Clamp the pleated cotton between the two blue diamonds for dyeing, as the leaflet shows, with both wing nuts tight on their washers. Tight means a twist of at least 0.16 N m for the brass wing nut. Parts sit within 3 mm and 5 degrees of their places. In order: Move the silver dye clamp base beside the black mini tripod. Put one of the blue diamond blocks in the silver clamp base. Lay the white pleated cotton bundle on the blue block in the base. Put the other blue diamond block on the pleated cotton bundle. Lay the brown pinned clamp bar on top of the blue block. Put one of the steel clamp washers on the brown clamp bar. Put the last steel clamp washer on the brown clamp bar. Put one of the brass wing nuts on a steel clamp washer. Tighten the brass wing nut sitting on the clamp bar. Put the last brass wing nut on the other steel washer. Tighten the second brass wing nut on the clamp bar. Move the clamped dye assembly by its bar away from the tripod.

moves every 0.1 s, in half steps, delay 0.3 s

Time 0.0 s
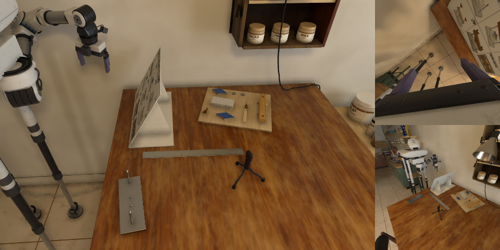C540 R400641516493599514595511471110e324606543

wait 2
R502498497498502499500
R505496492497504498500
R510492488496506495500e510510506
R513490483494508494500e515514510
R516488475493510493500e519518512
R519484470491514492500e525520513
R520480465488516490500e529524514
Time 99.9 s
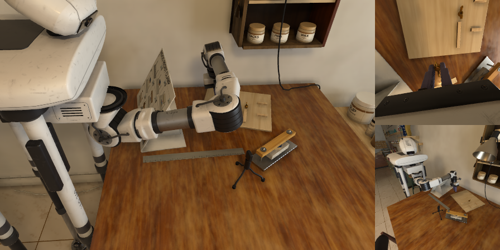C540 R539668493524597506597476500015e527614402

R554500423493440489500
R552500422492440495500
R549500422489440498500
R548500421486440503500
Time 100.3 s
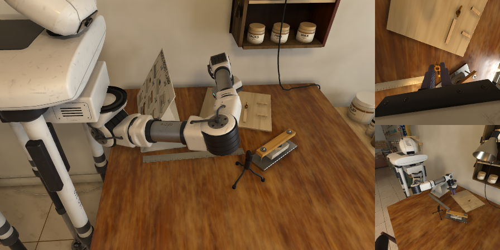C540 R552668475532593516583464544015e520618376

R548502421482440505500
R545502422480442509500
R543502425478442512500
R540504426477444514500
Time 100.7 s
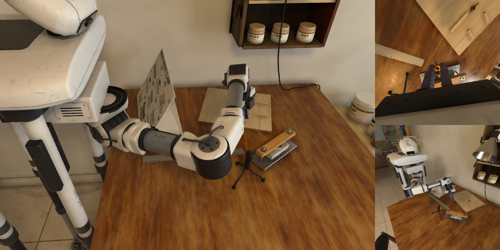C540 R560668460525595519561469573015e515621366

R539506428475444513500
R537508431476442511500
R534512439479442510500
R527520453486448508500
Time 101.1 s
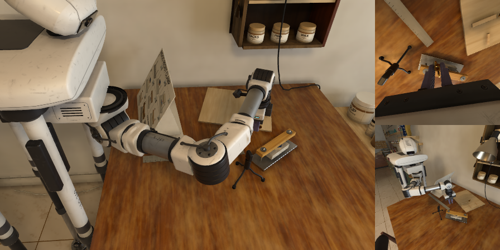C540 R568668445510599512529486595015e514623363

R518526469491456504500
R510528485494472501500
R503524495
R500516500
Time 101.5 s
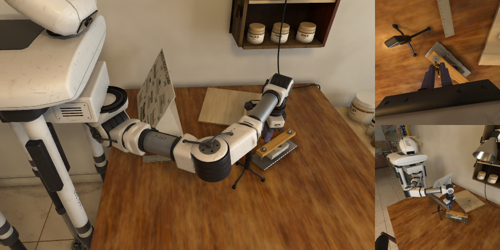C540 R575671433500600501492499600015e515623365

hold
hold
R500500500
hold
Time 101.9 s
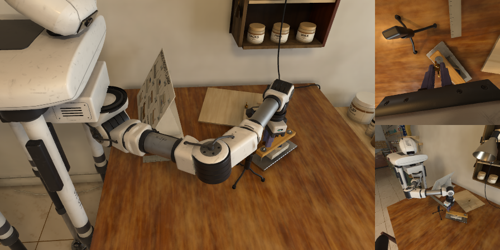C540 R575676432500600499483501599015e516625366

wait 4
R498508503
R497516505
R497522505503498499500
R497520505
R497516501
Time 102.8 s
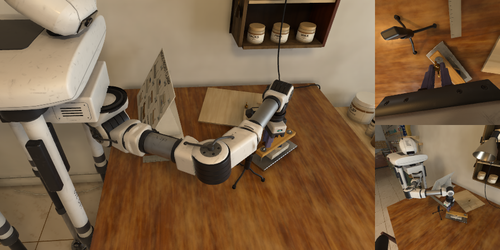C540 R575677432500600499483501599015e516625365

R499512502
R500512500
R500510500
hold
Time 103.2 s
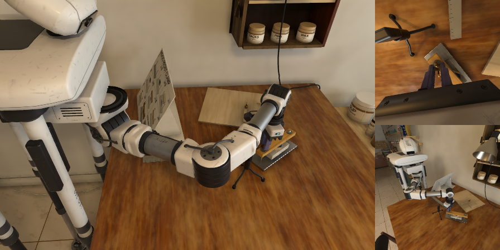C540 R574681433500600501482499598015e516628365

hold
R502506501500522500500
R502504501500560500500
R500504500499590502500
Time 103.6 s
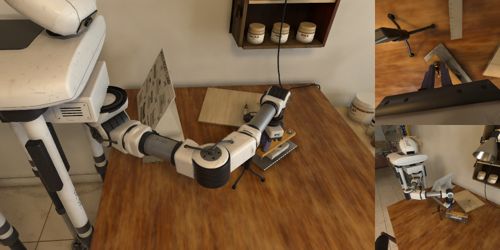C540 R574681433500600500482500598015e516628365

R500504500499600502500
R500504500499602502500
R500502500500604500500
R501502498500604500500
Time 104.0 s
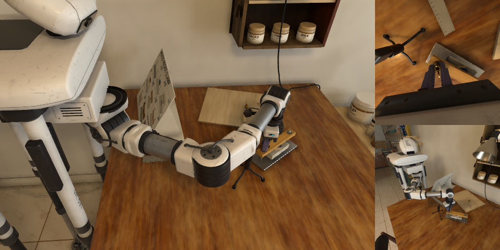C540 R574681433500600500526500597015e516627365

R501502498499602502500
R500504500499602502500
R500502500499602502500
R500502500499602502500
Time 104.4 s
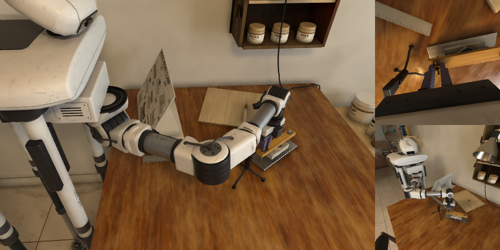C540 R574681433500600500588500548015e515625365

R500502500499602502500
R500504500500602500500
R500502500499602502500
R500502500501602503500
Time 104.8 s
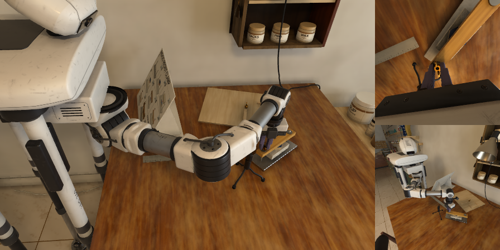C540 R574681433500600500599500487015e515623365

R498502499499600502500
R498502499500600500500
R498502499499602502500
R498502499499602502500
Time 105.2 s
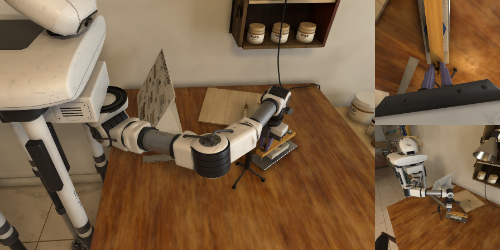C540 R575681433500600500567500425015e515620366

R498502499499602502500
R498502499499602502500
R498502499499602502500
R498504499499602502500
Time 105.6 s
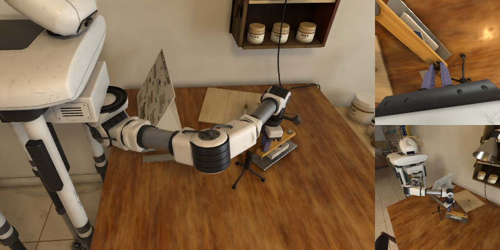C540 R575681433501600500502500400015e514616366

R498502499501602503500
R498502499501600503500
R498502499499600502500
R498502499499592502500
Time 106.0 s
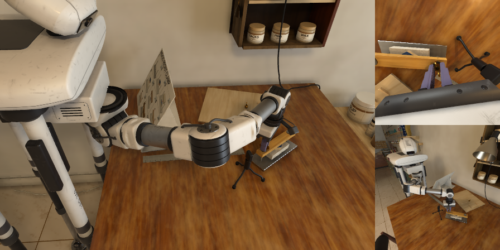C540 R575681433501600500435501424015e514612367

R498502499499558502500
R498502499499524502500
hold
hold
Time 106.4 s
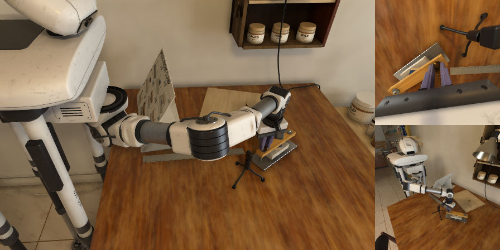C540 R575681433501600501402501479015e513608368

R500500500500500500500
hold
hold
hold
R500500500500500500532
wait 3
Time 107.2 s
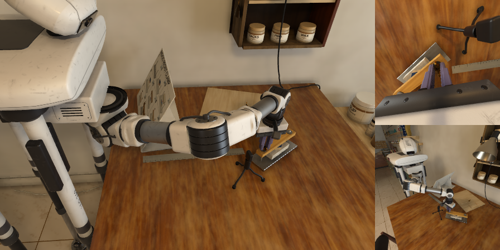C540 R575681433501600501401501484015e513607369

hold
hold
R500500500500494500500
R500500500499458502500
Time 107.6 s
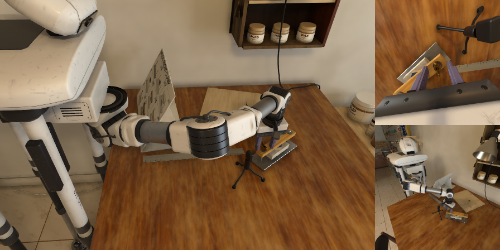C540 R575681433501600501401501484047e513607369

R500502500499418502500
R499502502500394500500
R500502500501390498500
R500498500501388498500
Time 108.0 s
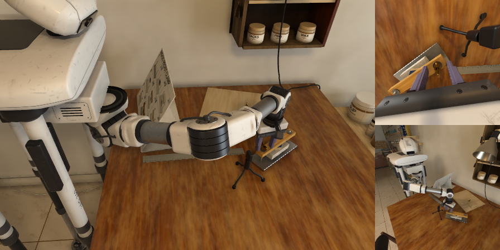C540 R575681433500600500406500466047e513608369

R500500500500388500500
R500500500501388498500
R500502500501388498500
R501500498501388498500
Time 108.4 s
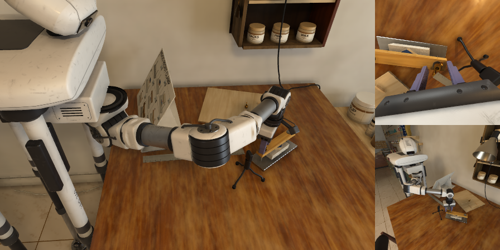C540 R574681433500600500457500410047e514613367

R500500500500388500500
R500500500500388500500
R500498500501388498500
R500500500501390498500
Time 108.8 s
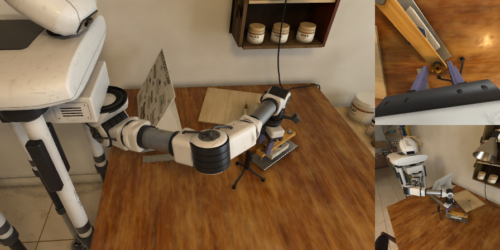C540 R574682433500600501533500406047e514617366

R500500500500390500500
R499500502500388500500
R501500503500388500500
R500500500501388498500
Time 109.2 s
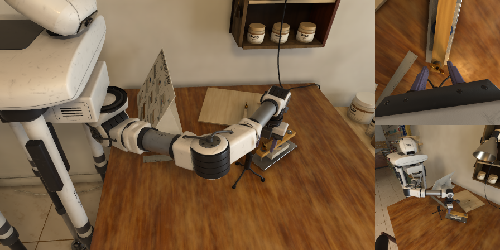C540 R574682433500600500590500457047e515620365

R501500498501388498500
R501500498501388498500
R500500500500388500500
R500500500500388500500
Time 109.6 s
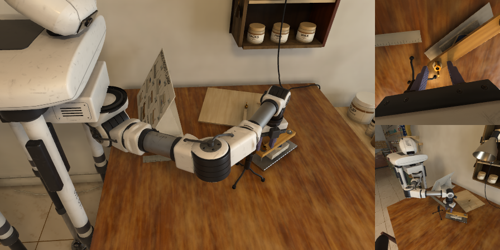C540 R574682433500600500590499543047e515624365

R500500500500390500500
R500500500501390498500
R500500500501394498500
R500500500500428500500
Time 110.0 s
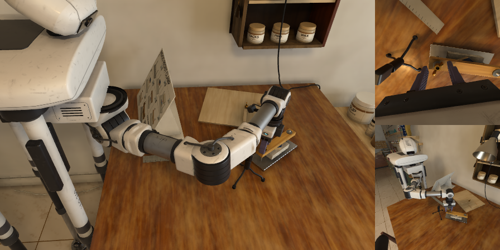C540 R574682433500600500543500590047e515625365

R500500500500468500500
hold
R500500500500500500460
R500500500500502500460
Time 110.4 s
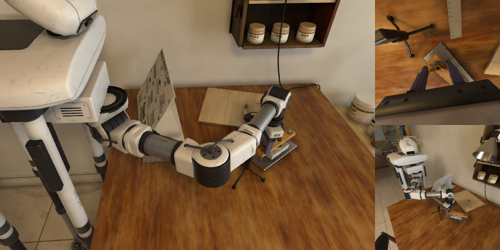C540 R574682433500600501484499599047e516627365

R500500500500500500460
R500500500498500499461
R500500500500506500500
R500500500500540500500
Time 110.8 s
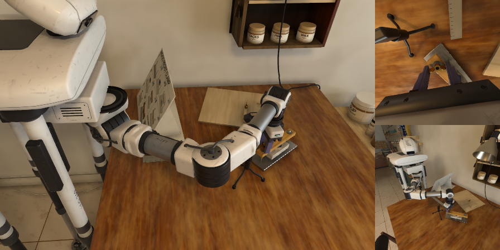C540 R574682433500600501483499598038e516627365

R500500500499582502500
R500500500499608502500
R500500500499614502500
R500500500499614502500
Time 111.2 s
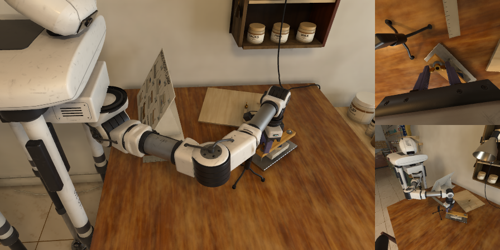C540 R574682433500600500500500600038e516627365

R500500500499614502500e501492503
R500500500499614502500
R500500500499614502500
R500500500499614502500
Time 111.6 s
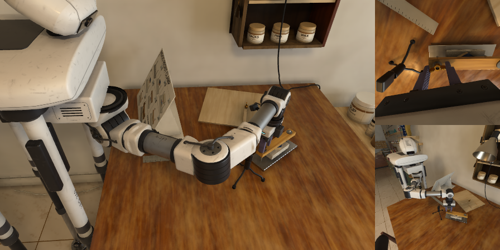C540 R574682433501600501578499562038e515624365

R500502500500614504500
R500502500500614504500
R500502500501614503500
R500502500501614503500
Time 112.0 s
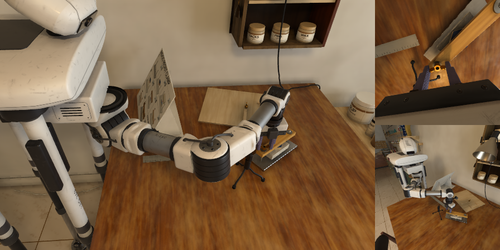C540 R575682433501600500600499497038e515622365

R500502500501614503500
R500502500501614503500
R500502500502614504500
R500502500502614504500e499492502
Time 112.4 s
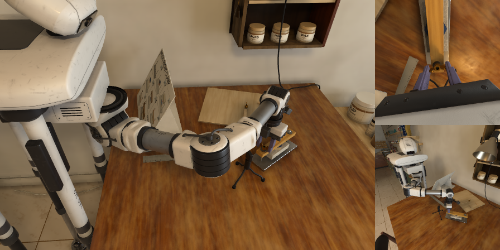C540 R575682433501600500567499426038e515619366

R500502500502614501500
R500502500502616501500
R500502500502616501500
R500502500502614501500
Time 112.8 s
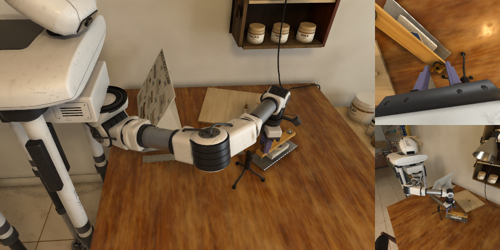C540 R574682433500600500494500400038e514615367

R500502500500614500500
R500502500500614500500
R498502499500610500514
R498502499499574502509
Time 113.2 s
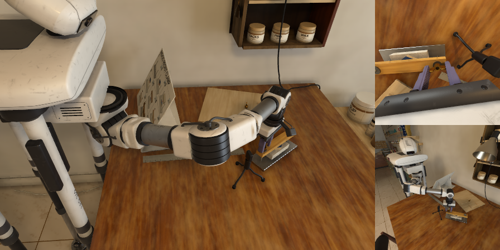C540 R575682433500600500417500444038e514610368

hold
hold
R500502500500500500500
hold
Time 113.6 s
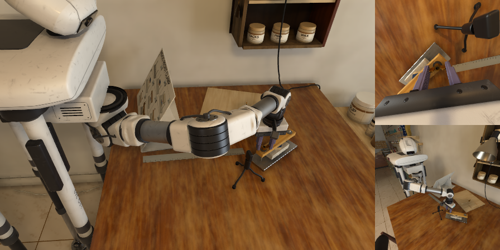C540 R575682433500600501400500493039e513607369

R500500500500494500500
R500498500500460500500
R500498500501420498500
R502500501501394498500
R500502500501388498500
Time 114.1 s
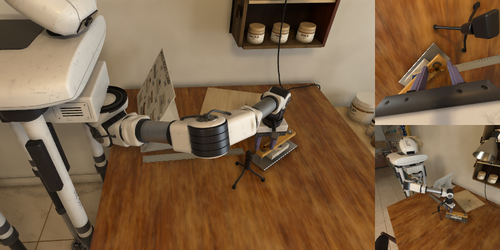C540 R574682433500600500401500490047e513607369

R500500500501388498500
R500500500500390500500
R500498500500390500500
R502500501501388498500
